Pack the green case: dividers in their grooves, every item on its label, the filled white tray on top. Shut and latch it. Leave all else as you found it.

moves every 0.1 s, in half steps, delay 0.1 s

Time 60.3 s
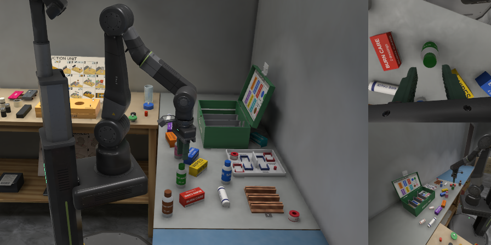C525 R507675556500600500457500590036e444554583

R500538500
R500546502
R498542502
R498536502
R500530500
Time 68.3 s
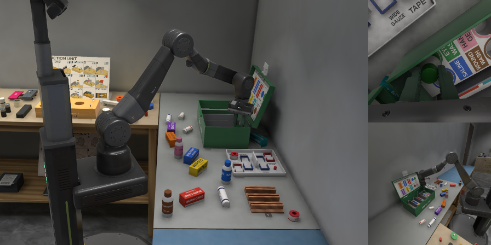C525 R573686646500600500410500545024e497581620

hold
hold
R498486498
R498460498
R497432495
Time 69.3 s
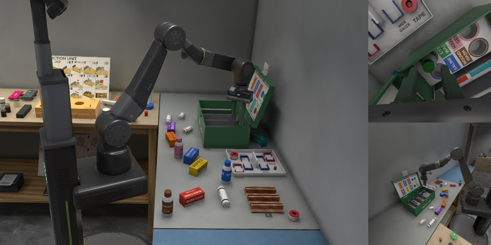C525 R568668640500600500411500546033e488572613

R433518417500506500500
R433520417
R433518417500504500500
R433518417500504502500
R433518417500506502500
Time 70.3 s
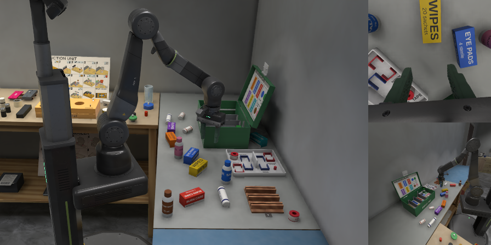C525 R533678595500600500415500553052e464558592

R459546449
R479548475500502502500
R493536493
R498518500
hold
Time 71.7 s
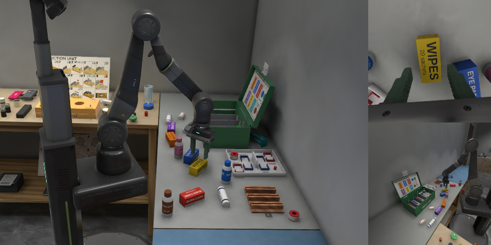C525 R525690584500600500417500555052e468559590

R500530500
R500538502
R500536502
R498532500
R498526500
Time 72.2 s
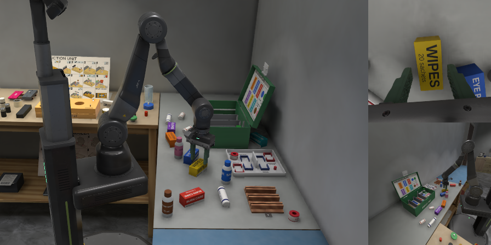C525 R525697584500600500417500555052e475561591

R498514500
hold
hold
R498498500500500498484
hold
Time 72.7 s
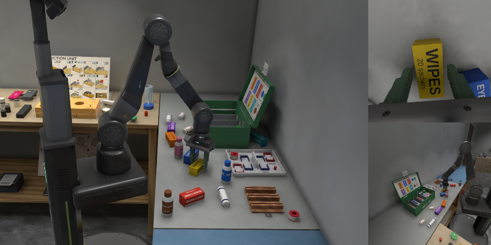C525 R525701584500600500417500555052e478563592

hold
hold
hold
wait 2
R500498500500500500496
hold
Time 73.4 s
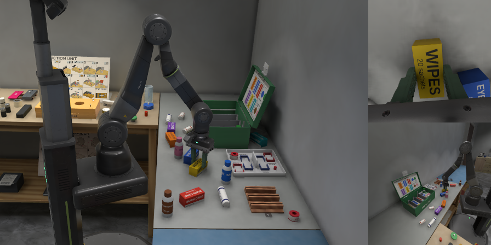C525 R525701584500600500417500555039e478563592

hold
hold
R498470502
R498440502
R498410500
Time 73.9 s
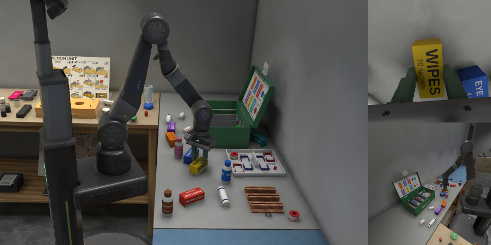C525 R525697584500600500417500555039e476562592

R498394502
R501392518500504500500
R504406541500510500500
R512438572500518502500
R518468600500524502500
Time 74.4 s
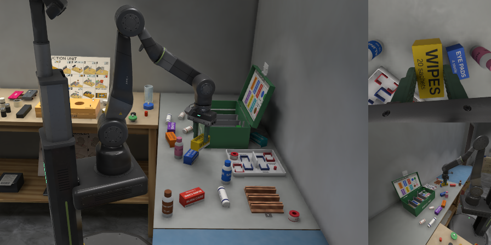C525 R525671590501600500420501560039e454555588

R520484612500526500500
R518486614502526500500
R518484612502528500500
R520484612502528500500
R520486614502528498500
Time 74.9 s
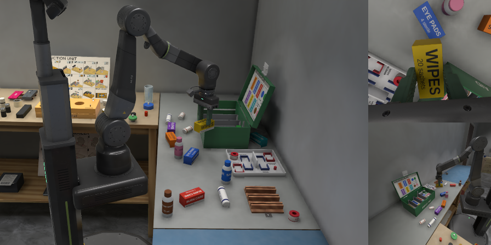C525 R531666620500600499437501578039e456556595

R518486614502528500500
R518486612500528500500
R520486612500526500500
R520486612502526498500
R518486612502528498500
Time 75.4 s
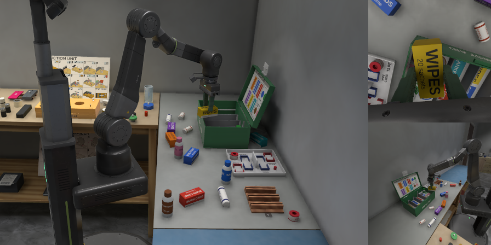C525 R536662650500600499458501591039e464560608

R516484610502528500500
R518484610502526500500
R518484610502526500500
R517490608500526500500
R515516593500524500500
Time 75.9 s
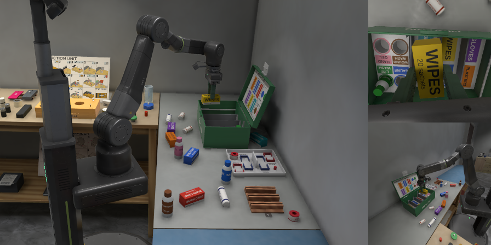C525 R541658680500600499483501598039e472568624

R512548572502520498500
R506578539
R502594512
R501586496
R499562494500500500500
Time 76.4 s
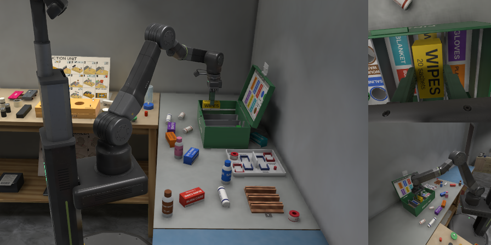C525 R543678694500600500494500600039e479580639

R499528496
R498508498
hold
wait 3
R499496496
R499496494
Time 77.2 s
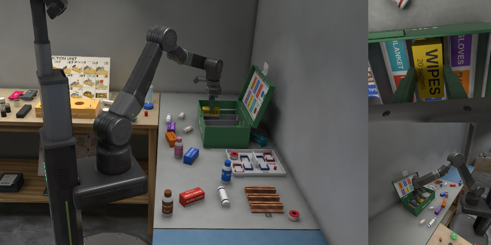C525 R543682694500600499494501600039e480581640

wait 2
R500498498
hold
R498512498
R499534496
R499554496
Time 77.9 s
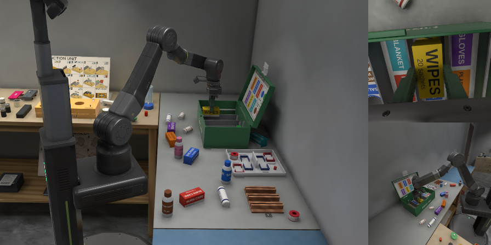C525 R543683693500600500494500600039e480581640

R500562498
R500560498
R498544498
R498526498502500500510
R498508498502500500504
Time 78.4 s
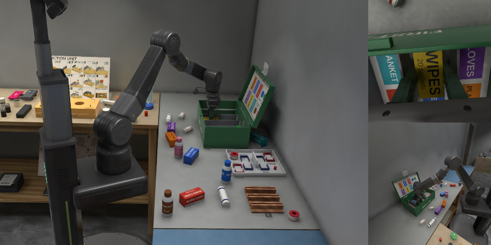C525 R543698693500600499494501600039e484587645

R500500498500500500500
hold
R498498498
hold
hold
hold
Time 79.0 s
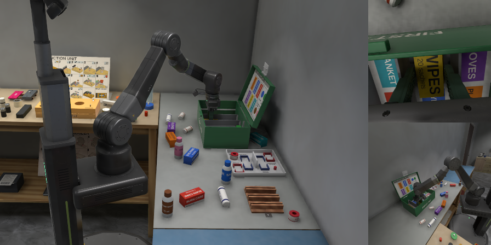C525 R543699693500600500494500600043e484587645

R500474498
R498444498
R495416495500498500500
R489404492500492500500
R476414486500480500500
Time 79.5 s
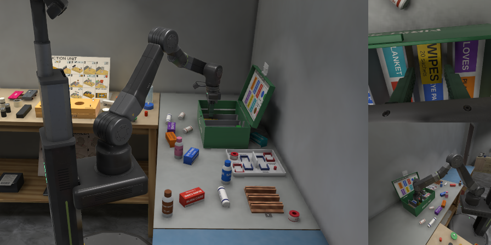C525 R543686693500600500493500600043e482583642

R461434478500470500496
R453460475500466500500
R453478475500464500500
R453492475500464500500
R453500475500464500500
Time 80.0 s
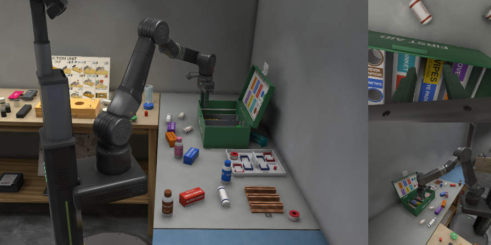C525 R532674687500600500465500594039e472573633

R453506475500464500500
R453512475500464502500
R455520473500464502500
R455532473500466500500
R457554477500468500500
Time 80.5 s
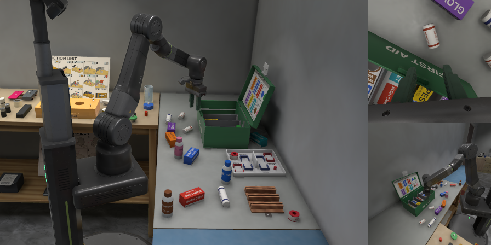C525 R519679680500600500433500575039e464567627

R464572481500474500500
R480568487500484500500
R491550495
R498526498
R500506498500500500500
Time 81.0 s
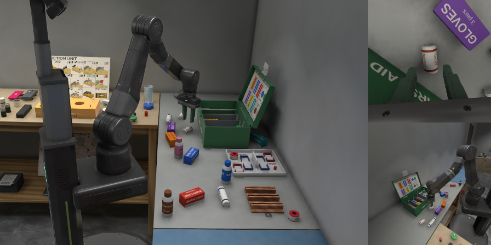C525 R514693678500600500424500565039e466570632

R498498498
R498498498
R498502498
R500518498
R500536500500498500500
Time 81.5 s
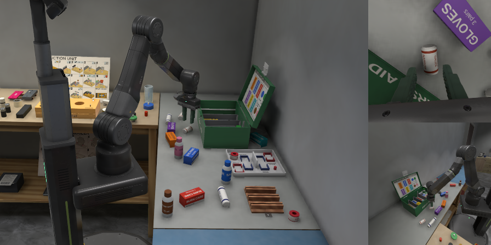C525 R514694678500600500424500565039e466570632

R500544500
R498540500
R498536498
R498530498
R497532495500500502480
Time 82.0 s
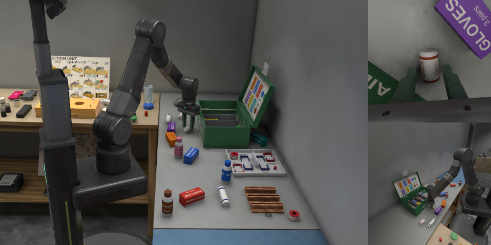C525 R515703678503600500424502564039e469574638

hold
hold
hold
hold
hold
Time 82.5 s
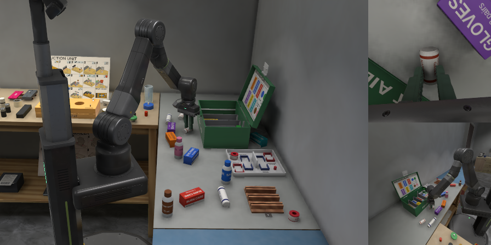C525 R515703678506600500424505564019e469574638

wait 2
R490500497
R490470497
R496426499
R499394496
R504388484501498504500
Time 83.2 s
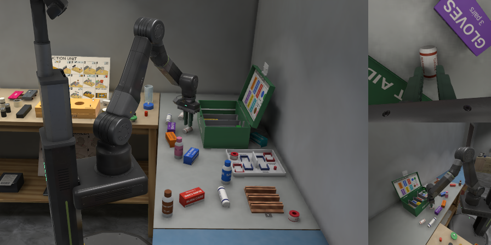C525 R514696678502600499423502564019e466571634

R514396472500494502500
R530416450500488500500
R543440427500482500500
R551466413500478500500
R556484407500478500500
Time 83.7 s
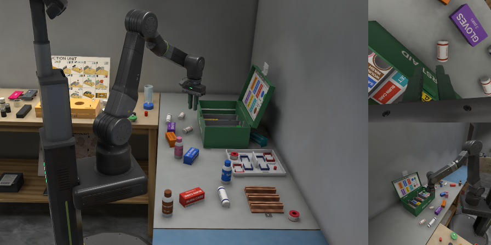C525 R520672668500600500418500558019e461562618

R556492405498478500500
R556494405498476500500
R556494405498476500500
R557494403500476500500
R556494405500476500500
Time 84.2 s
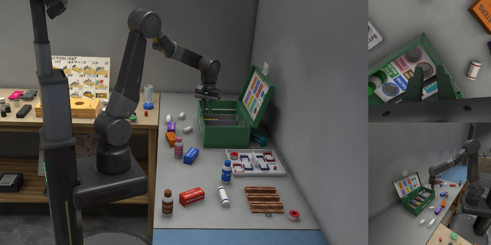C525 R537669641500600500407500537019e467561606

R556494405498476498500
R558494405498476498500
R556494405498478500500
R556494405498478500500
R556494405500476500500
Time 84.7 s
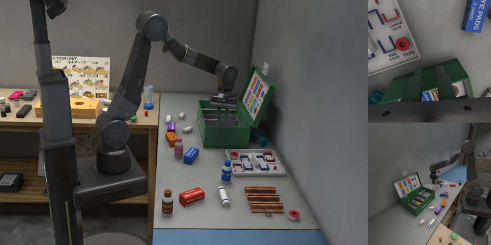C525 R551668618500600500402500518019e473562601

R556502407500476498500
R554516411498478498500
R543546425498482500500
R533574442498486500500
R519594466
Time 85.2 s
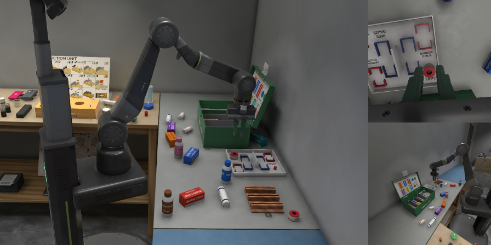C525 R567674593499600500400499496019e489568594

R506598487500496498500
R498580498
R496556501
R498526502
R498508502
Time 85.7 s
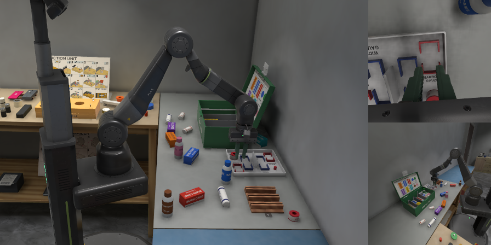C525 R568695589500600500400500493019e499575594

hold
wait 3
R498498502
R497498504
hold
hold
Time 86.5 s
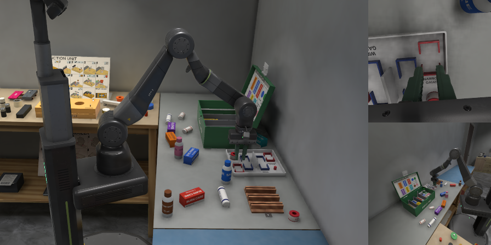C525 R568695590500600500400500493019e499575595

hold
R493482495500506500500
R488466486500514500518
R483462477500526500500
R480470471500534500500
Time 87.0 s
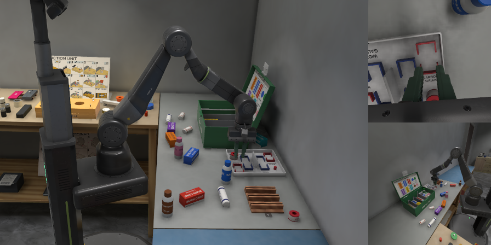C525 R567691588500600500400500501019e497573594

R477472466500536500500
R475470464500536500500
R475470464500538500500
R475470464500538500500
R475472466500536500500
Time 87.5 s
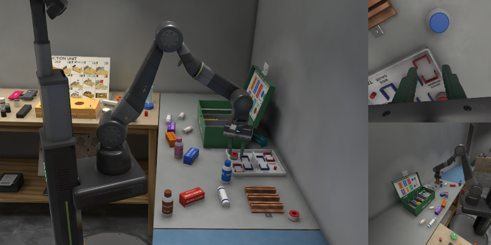C525 R561682578500600500407500538037e488567588

R475470466500536500500
R477470466500538500500
R477470466500538500500
R475472466500536502500
R476474468498534502500
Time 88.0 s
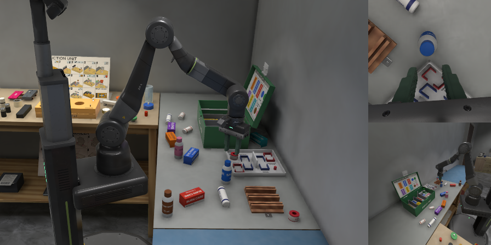C525 R555675570500600500423500564037e481564585

R483492477498524500500
R488508486500514500500
R495510493500508500500
hold
hold
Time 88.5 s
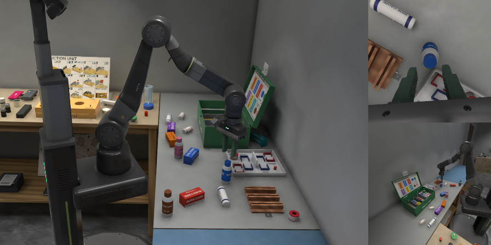C525 R552675565500600500435500576037e479563583

hold
R498518502
R498538502
R498544502
R498540502
R498536502
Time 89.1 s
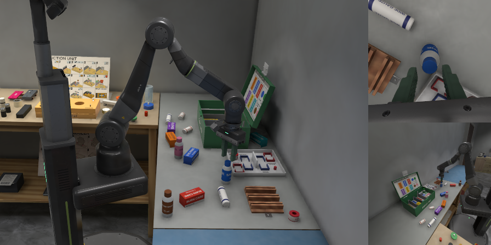C525 R552681565500600500435500576037e482564583

R498530500
R498518500
hold
hold
R498498502500500500483
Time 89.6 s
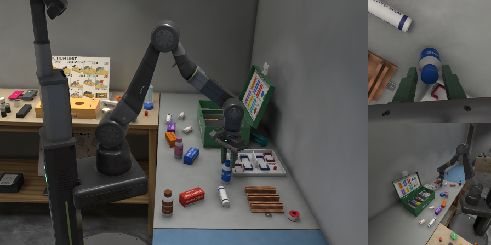C525 R552688565500600500435500576037e486566583

hold
hold
R498498500
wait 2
R498498500500500500495
hold
R498498502
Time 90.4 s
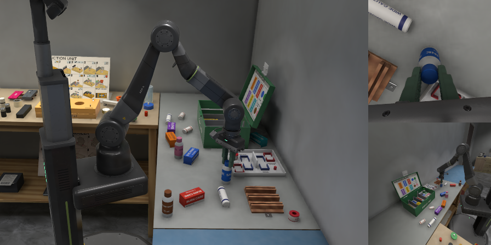C525 R552688565500600500435500576024e486566583

hold
hold
R498470500
R498440500
R498412500
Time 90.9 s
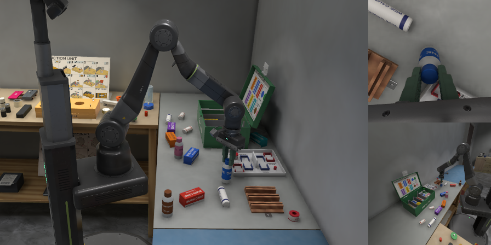C525 R552684565500600500435500576024e485566583

R497398506
R502400527
R510416554
R516446581500502500500
R522470600500504500500
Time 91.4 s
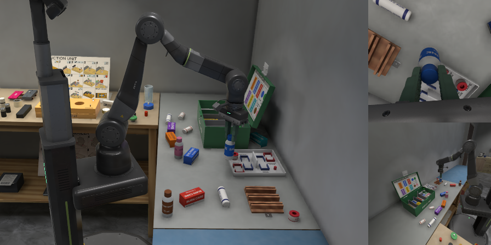C525 R554660575500600500436500577024e472560586

R522482608500506500500
R522482608
R520482608502504498500
R521482608502504498500
R523482606502504500500
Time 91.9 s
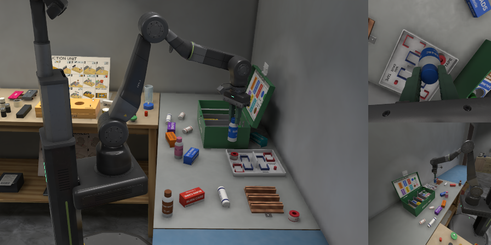C525 R561655604500600499439501579024e475562596

R523482606500504500500
R523482606500504500500
R521480608502504498500
R521480606502504500500
R521482606500504500500
